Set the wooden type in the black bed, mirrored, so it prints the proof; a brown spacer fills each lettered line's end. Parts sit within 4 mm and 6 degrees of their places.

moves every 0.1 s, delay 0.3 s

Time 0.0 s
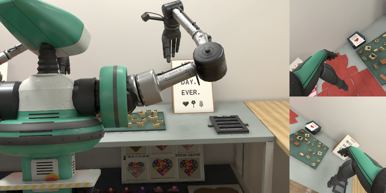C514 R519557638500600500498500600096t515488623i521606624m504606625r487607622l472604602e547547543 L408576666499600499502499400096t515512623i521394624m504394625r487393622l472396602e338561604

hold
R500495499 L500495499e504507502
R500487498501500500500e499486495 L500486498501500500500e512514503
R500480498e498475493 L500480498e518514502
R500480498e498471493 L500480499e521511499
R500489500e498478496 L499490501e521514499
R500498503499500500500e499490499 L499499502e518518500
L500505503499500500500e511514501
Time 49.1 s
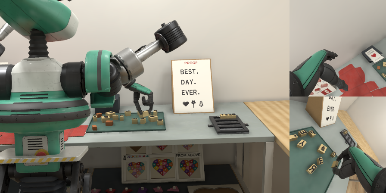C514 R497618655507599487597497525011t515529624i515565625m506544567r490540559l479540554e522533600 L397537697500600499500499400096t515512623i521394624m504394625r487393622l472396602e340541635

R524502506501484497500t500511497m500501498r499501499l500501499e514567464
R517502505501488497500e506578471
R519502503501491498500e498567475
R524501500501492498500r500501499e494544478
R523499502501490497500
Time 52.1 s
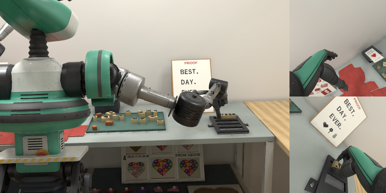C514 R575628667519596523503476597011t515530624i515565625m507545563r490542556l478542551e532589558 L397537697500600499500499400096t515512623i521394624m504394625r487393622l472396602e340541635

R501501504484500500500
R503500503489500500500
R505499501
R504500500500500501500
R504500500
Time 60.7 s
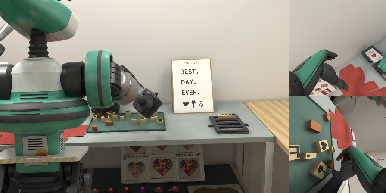C514 R435626695465585539425500433020t515523624i516570625m507543574r490540566l479539559e497599620 L397537696500600499500499400096t515512623i521394624m504394625r487393622l472396602e340541635

Rt500500499i500499500
Rt500505499i501498500m500500499
R500498500t500510497i501493498m500500497r500501498l500501498
R500492500t501512497i502489497r500500497l501500497
R500485500m500500497r500500497l501500497
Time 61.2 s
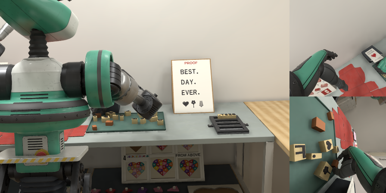C514 R435630695465585539425500433013t515529624i515568625m507543574r490540566l479539559e497600619 L397537697500600499500499400096t515512623i521394624m504394625r487393622l472396602e340541635

R502480500m500500497r500500497l501500497
R505478499t501511497m500500497r500500497
R513480496500504500500m500500497r500500497l500500498
R523485494499509501500m500500497r500500497l500500498
R535492491499515502500
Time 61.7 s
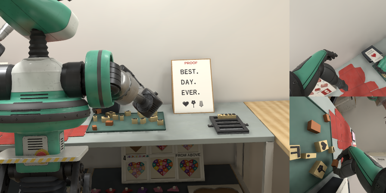C514 R436624695465585539425500433010t515531624i516567625m507544570r490540561l479539555e497599620 L397537697500600499500499400096t515512623i521394624m504394625r487393622l472396602e340541635

R544497489499519502500m500500497r500501498l500501498
R551500487500524503500
R555500486500527503500
R556500485500528503500t502510497m500501498r499501499l500501499
R556499486500529503500
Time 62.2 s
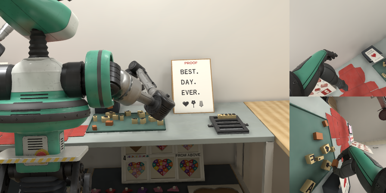C514 R453619692474585545411497454010t515531624i516567625m507544565r490541558l479540552e509599611 L397537697500600499500499400096t515512623i521394624m504394625r487393622l472396602e340541635

R556500487501529503500
R556500487501529503500r500501499l500501499
R555500487501528503500
R554499487502528503500e509488457
R554500487502528502500e499504462
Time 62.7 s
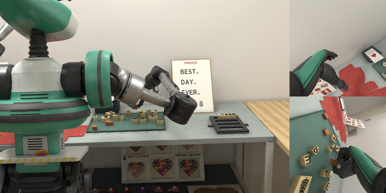C514 R485619685496584554401492506010t516531624i516567625m507545563r490542557l478541551e527595584 L397537697500600499500499400096t515512623i521394624m504394625r487393622l472396602e340541635

R555501488502529502500
R556501488502529502500
R557502487502529501500
R557502488502529501500
R557501488502530501500
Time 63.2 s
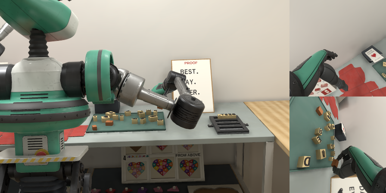C514 R515618679520582553417485554010t516531624i516567625m507545563r490542556l478542551e531592562 L397537696500600499500499400096t515512623i521394624m504394625r487393622l472396602e340541635

R557501488502530500500
R557502488502529500500
R554503489502528500500
R549503490502527499500
R540505492502523499500
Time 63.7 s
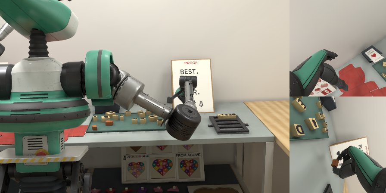C514 R546618673543581540457480588010t516531624i516567625m507545563r490542556l478542551e526598553 L397537697500600499500499400096t515512623i521394624m504394625r487393622l472396602e340541635

R531508493501519499500
R521511495501513499500
R512511497500508499500
R504507499500504500500
R501503500
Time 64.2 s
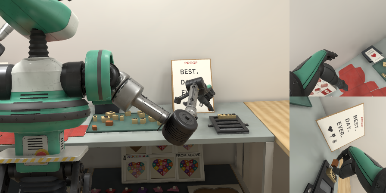C514 R569620668556580522495476597010t516531624i516567625m507545563r490542556l478542551e523603555 L397537697500600499500499400096t515512623i521394624m504394625r487393622l472396602e340541635

hold
hold
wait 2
R501502497500501500500
R503505496
R503507497
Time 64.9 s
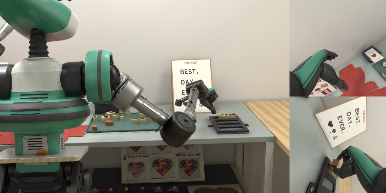C514 R571622668557580520500476597010t516531624i516567625m507545563r490542556l478542551e522606556 L397537697500600499500499400096t515512623i521394624m504394625r487393622l472396602e340541635

R502509498
R502508499
R504507500
R504506500
R502506499
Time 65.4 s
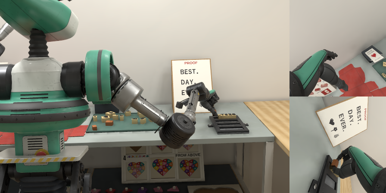C514 R572625667557580519501476597010t516531624i516567625m507545563r490542556l478542551e521607556 L397537697500600499500499400096t515512623i521394624m504394625r487393622l472396602e340541635

R500504496
R500503494499500500500
R500502497493500501500t503508498i501488497r500501500
R501502500487500503500
R501502503484500504500
